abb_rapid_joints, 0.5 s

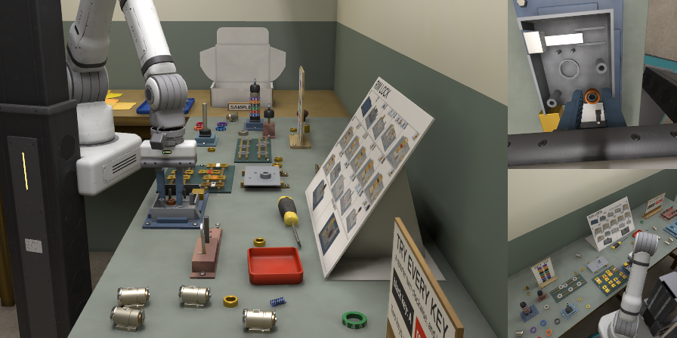R joints 128 32 114 0 34 35, -237 -383 22, -1 -1 -100, -30 96 0, 24. Torso joints 438. Base. Camera -1331 -908 452, 91 29 -29, 30 -95 0
MoveAbsJ [127.8,31.7,113.9,-0.2,34.0,35.2], vmax, fine, tool0;
g_MoveTo 24.2;
Set_torso [438.4];
Set_base [0.0,0.0,0.0];

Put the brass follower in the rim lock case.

MoveAbsJ [127.7,29.4,113.5,-0.2,36.6,35.3], vmax, fine, tool0;
g_MoveTo 21.6;
Set_base [-0.1,0.0,0.0];
